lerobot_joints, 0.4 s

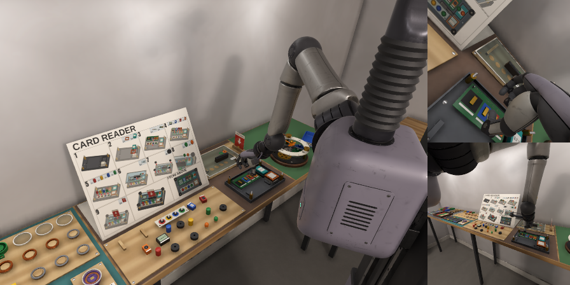R joints 137 55 -34 118 -23 35 -9, 313 -423 44, -1 5 -100, 86 -51 -4, 20, tips 13 17 90, 13 63 92, 5 37 62, -8 34 55. Torso joints 837. Base. Camera 170 487 724, 25 -82 -52, -94 -32 6
{"j1.pos": 136.6, "j2.pos": 54.9, "j3.pos": -33.6, "j4.pos": 117.9, "j5.pos": -23.2, "j6.pos": 34.6, "j7.pos": -8.8, "grip.pos": 24, "thumb_x.pos": 13.4, "thumb_y.pos": 17.5, "thumb_z.pos": 90.4, "index_x.pos": 13.5, "index_y.pos": 62.9, "index_z.pos": 91.7, "middle_x.pos": 5.2, "middle_y.pos": 36.5, "middle_z.pos": 62.3, "ring_x.pos": -8.4, "ring_y.pos": 33.7, "ring_z.pos": 55.3, "t1.pos": 837.2, "forward.pos": 0.0, "left.pos": 0.0, "turn_left.pos": 0.0}

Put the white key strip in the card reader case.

{"j1.pos": 129.0, "j2.pos": 40.5, "j3.pos": -17.7, "j4.pos": 125.8, "j5.pos": -2.1, "j6.pos": 41.1, "j7.pos": -12.9, "grip.pos": 24, "thumb_x.pos": 13.4, "thumb_y.pos": 17.6, "thumb_z.pos": 90.4, "index_x.pos": 13.5, "index_y.pos": 61.3, "index_z.pos": 91.6, "middle_x.pos": 5.3, "middle_y.pos": 36.2, "middle_z.pos": 62.1, "ring_x.pos": -8.4, "ring_y.pos": 33.6, "ring_z.pos": 54.7, "t1.pos": 838.5, "forward.pos": -0.1, "left.pos": -0.1, "turn_left.pos": 0.0}
